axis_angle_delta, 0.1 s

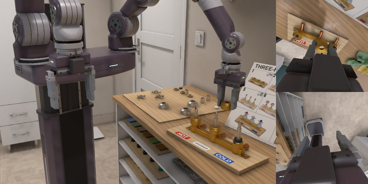R 358 -206 260, 0 0 -100, 0 -100 0, 94. L 486 331 157, -1 0 -100, 100 9 -1, 41. Base. Camera 1013 -526 491, -74 61 -29, 64 77 -1

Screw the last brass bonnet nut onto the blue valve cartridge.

right position: 0.0 0.0 0.0
left position: 3.1 -1.9 0.2; rotation: 0.01 -0.07 1.00 9.5; gripper: 3.1
base: 0.0 0.0 0.0
